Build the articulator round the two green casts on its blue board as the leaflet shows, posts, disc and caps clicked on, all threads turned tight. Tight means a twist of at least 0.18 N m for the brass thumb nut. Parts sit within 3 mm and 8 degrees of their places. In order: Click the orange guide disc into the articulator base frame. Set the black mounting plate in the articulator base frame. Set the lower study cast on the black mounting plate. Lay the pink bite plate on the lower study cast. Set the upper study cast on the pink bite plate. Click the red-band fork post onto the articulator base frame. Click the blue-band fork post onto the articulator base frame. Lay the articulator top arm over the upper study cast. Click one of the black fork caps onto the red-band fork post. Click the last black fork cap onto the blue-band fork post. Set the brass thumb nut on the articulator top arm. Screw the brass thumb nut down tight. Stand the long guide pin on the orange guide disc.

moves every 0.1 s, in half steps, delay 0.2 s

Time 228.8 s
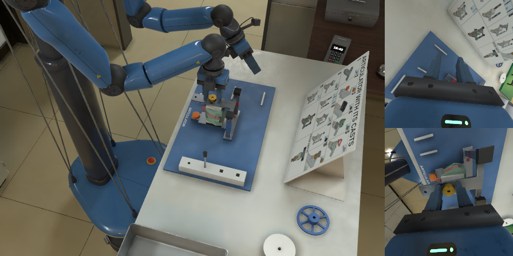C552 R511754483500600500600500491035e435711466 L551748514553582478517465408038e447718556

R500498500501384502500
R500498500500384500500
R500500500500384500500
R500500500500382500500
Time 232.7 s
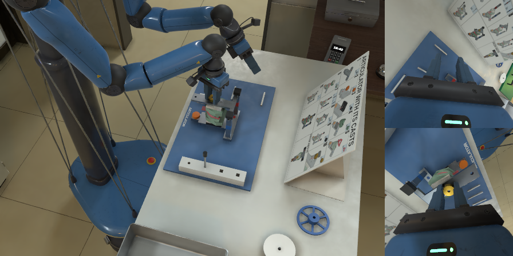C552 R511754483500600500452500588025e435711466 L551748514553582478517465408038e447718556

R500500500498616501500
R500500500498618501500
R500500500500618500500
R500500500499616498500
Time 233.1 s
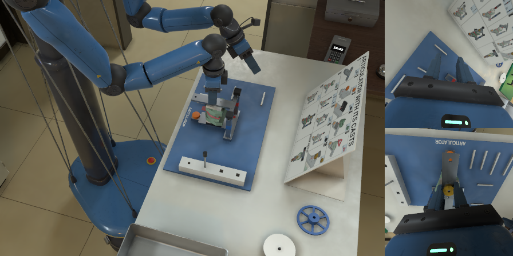C552 R511754483500600500539500592025e435711466 L551748514553582478517465408038e447718556

R500500500500616500500
R500500500500618500500
R500500500500618500500
R500500500500616500500
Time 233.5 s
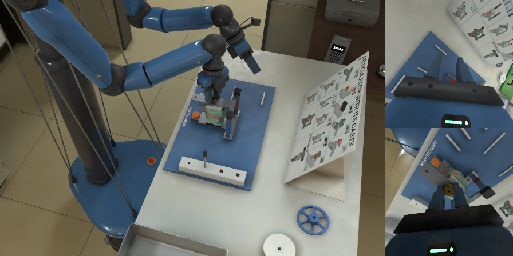C552 R511754483500600500596500527025e435711466 L551748514553582478517465408038e447718556

R499500498500616500500
R499500498500618500500
R500500500498610501510
R500500500498566501500
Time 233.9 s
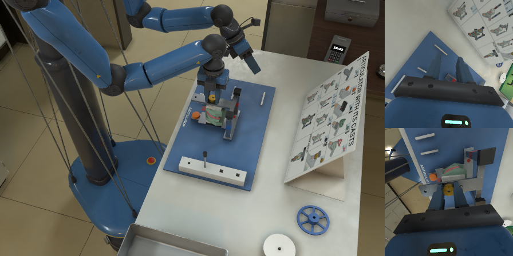C552 R511754483500600500587500451025e435711466 L551748514553582478517465408038e447718556

R500500500500512500500
R500500500500452500500
R500500500500406500500
R498500501500388500500
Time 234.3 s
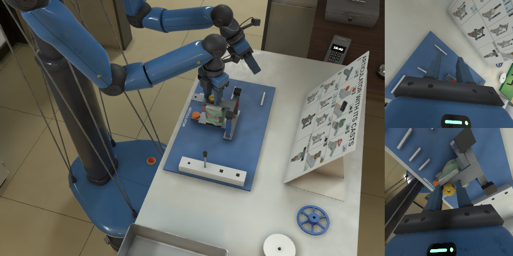C552 R511754483500600500580500440035e435711466 L551748513553582478517465408038e447718556

R498498501500384500500
R500498500500382500500
R500500500500382500500
R500500500500384500500
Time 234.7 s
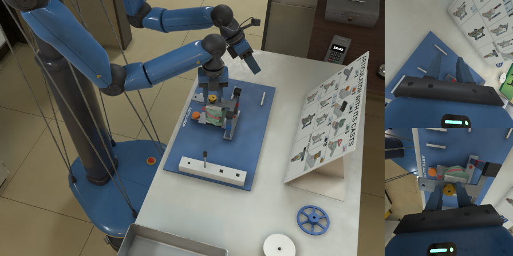C552 R511754483500600500597500524035e435711466 L551748514553582478517465408038e447718556

R500500500501384502500
R500500500501384502500
R500500500500384500500
R500498500500384500500
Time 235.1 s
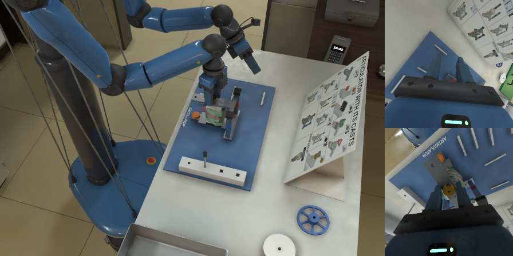C552 R511754483500600500542500591035e435711466 L551748514553582478517465408038e447718556

R500498500500384500500
R500500500500384500500
R498500501500384500500
R498500501500382500500
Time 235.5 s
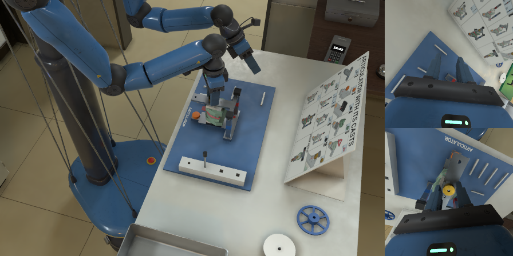C552 R512754483500600500456500590035e435711466 L551748514553582478517465408038e447718556

R500500500500384500500
R500500500500384500500
R500498500500384500500
R500498500500384500500
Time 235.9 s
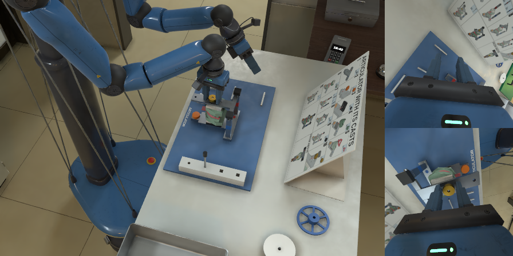C552 R511754483500600500400500510035e435711466 L551748514553582478517465408038e447718556

R500500500500384500500
R499500498500382500500
R499500498500390500481
R500500500500432500500
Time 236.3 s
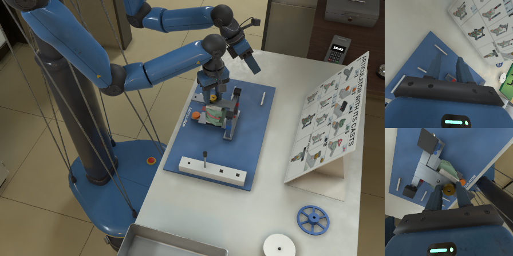C552 R511754483500600500430500429035e435711466 L551748514553582478517465408038e447718556

R500500500500484500500
R500498500500546500500
R498498501500594500500
R498498501500614500500
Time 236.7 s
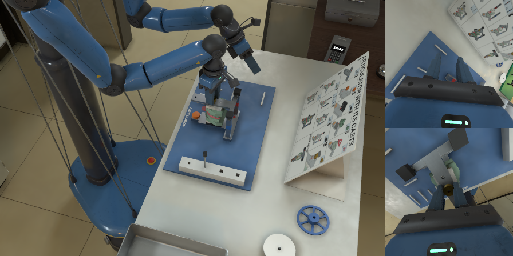C552 R511754483500600500432500426024e435711466 L551748514553582478517465408038e447718556

R500498500500618500500
R500498500500616500500
R500498500498616501500
R500498500498618501500
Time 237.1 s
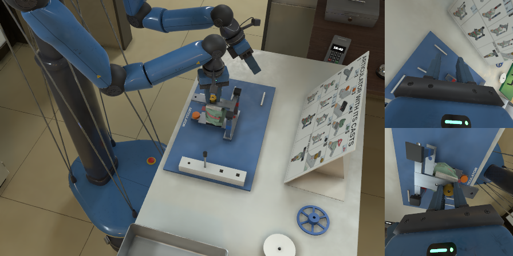C552 R511754483500600500400500505024e435711466 L551748513553582478517465408038e447718556

R500498500500618500500
R500500500499616498500
R500502500499616498500
R500504500500616500500
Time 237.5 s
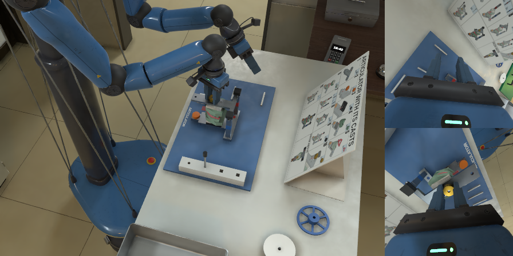C552 R511754483500600500442500582024e435711466 L551748514553582478517465408038e447718556

R500504500500616500500
R500506500500618500500
R500508500500616500500
R500508500500608500500
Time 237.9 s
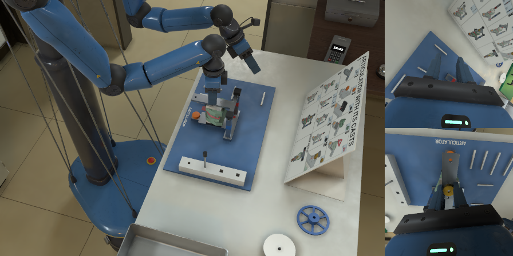C552 R511754483500600500528500596024e435711466 L551748514553582478516465408038e447718556

R500508500500600500500
R500508500500596500500
R500508500500594500500
R500508500500594500500
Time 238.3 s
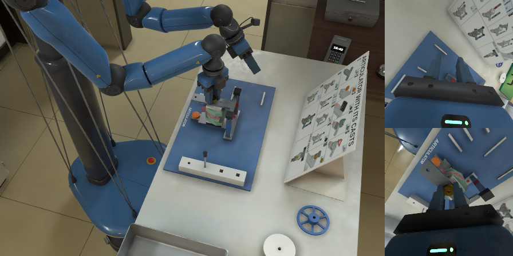C552 R511754483500600500592500540024e435711466 L550748513553582478516465408038e447718556

R500508500500596500500
R500508500500596500500
R500508500501590502500
R500508500501558502500
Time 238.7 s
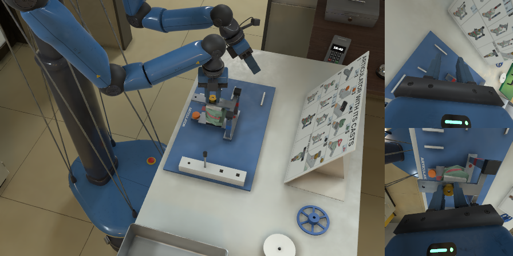C552 R511754483500600500598499478024e435711466 L551748514553582478517465408038e447718556

hold
hold
hold
R499502498
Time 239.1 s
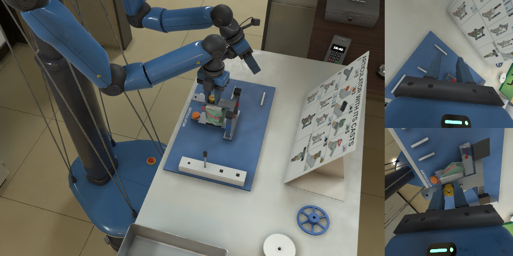C552 R511755483500600500589500455025e435711466 L551748514553582478517465408038e447718556

R499498498500502500516
R499496498
hold
hold
R498498501
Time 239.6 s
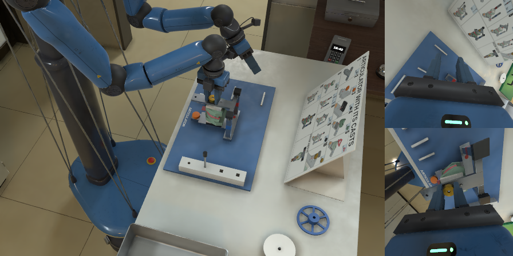C552 R512754483500600500589500455039e435711466 L551748514553582478517465408038e447718556

L500500500
hold
hold
hold
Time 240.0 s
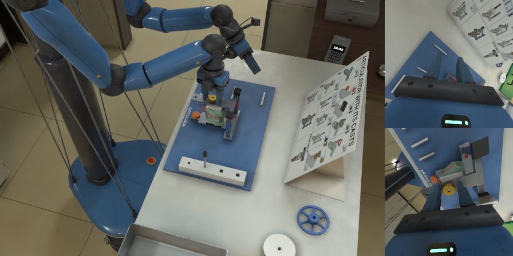C552 R511754483500600500589500454041e435711466 L551748513553582478517465408038e447718556

hold
R499472498
R497448488497494497497
R496458452486468491500
R491482413474444484500
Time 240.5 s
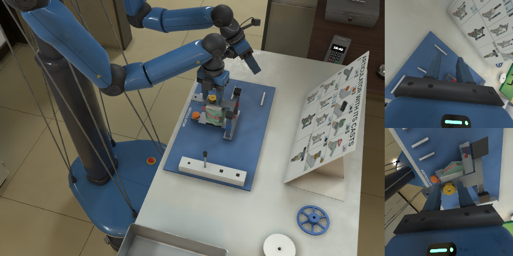C552 R511748482501600499590499456041e436711466 L551748513553582478517465408038e447718556

R487500391465434482500
R486508385459430484493
R486508385454430488500
R487508387451432491500
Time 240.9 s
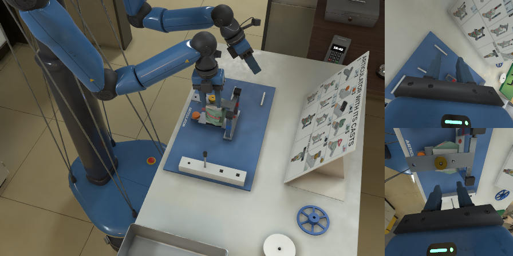C552 R509747463516597482599483498033e423716461 L551748514553582478517465408038e447718556

R489508390448434495500
R489506397448440499496
R489504418457456500500
R493504445470472501500
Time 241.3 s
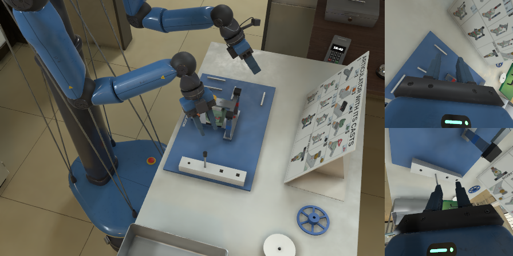C552 R507748439535585462585488552029e407718458 L551748513553582478516465408038e447718556

R497504471483484500500
hold
hold
hold
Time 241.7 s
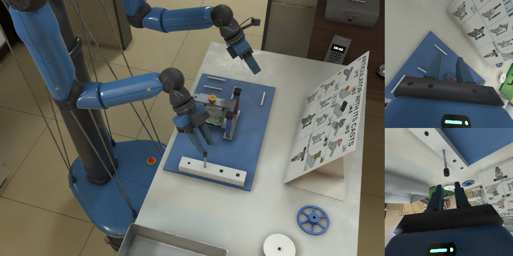C552 R505749428543577454573500569029e401718458 L551748513553582478517465408038e447718556

hold
hold
R500520500
R502540499
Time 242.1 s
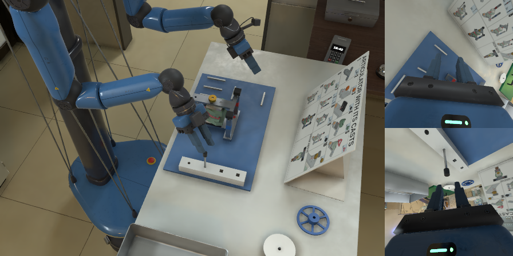C552 R505749428543577454573500568029e401718458 L551748514553582478517465408038e447718556

R502542499
R500532500
R498518501
hold
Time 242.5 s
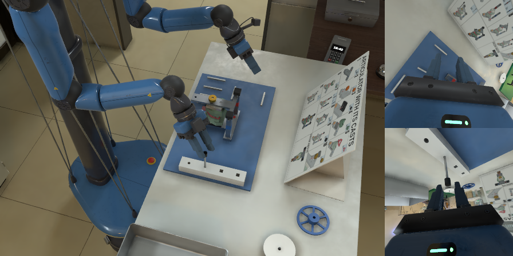C552 R506757428543577454573500568029e401718458 L551748513553582478517465408038e447718556

hold
R500498500502500499478
hold
hold
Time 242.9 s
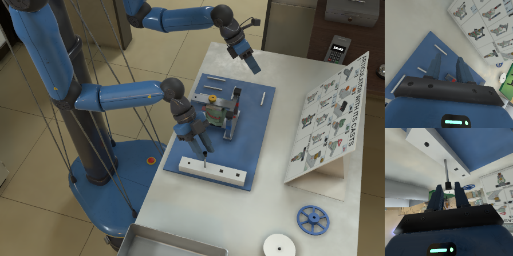C552 R505758428543578454573500568029e400718458 L551748514553582478517465408038e447718556

hold
hold
hold
hold
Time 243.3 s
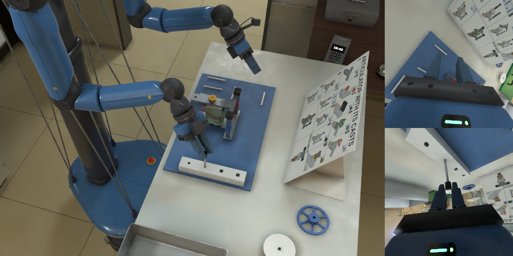C552 R505758428543578454573500568012e400718458 L551748513553582478517465408038e447718556

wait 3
R500474500
R501448502500498500500
R506432519501486504500
R509424539501470508500
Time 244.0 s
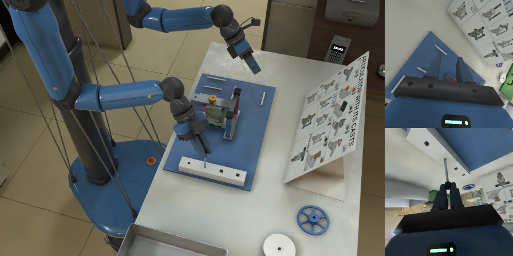C552 R506754428544578454573500569012e401718458 L551748513553582478517465408038e447718556

R514426561502454510500
R517436579504442509500
R510446591502440506500
R499454595501444504500
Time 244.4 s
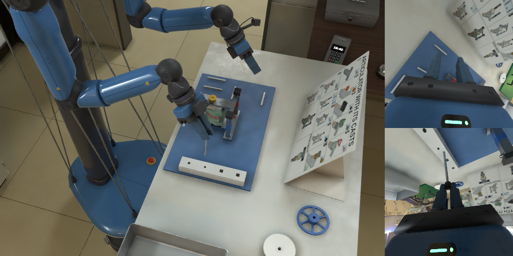C552 R508737441551581471546502589012e404718458 L551748514553582478517465408038e447718556

R488460600503450501500
R482466600504456499500
R476472598503460497500
R473476595502464495500
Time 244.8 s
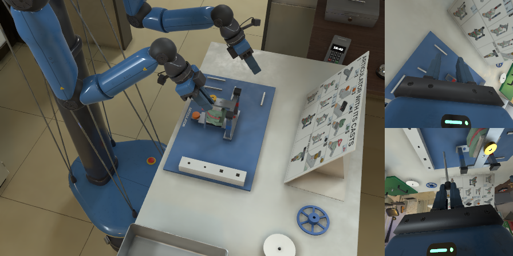C552 R507727463557582493509502600012e404718459 L551748513553582478517465408038e447718556

R472484593502466495500
R474494586502470495500
R481510561503478497500
R488520535502488499500
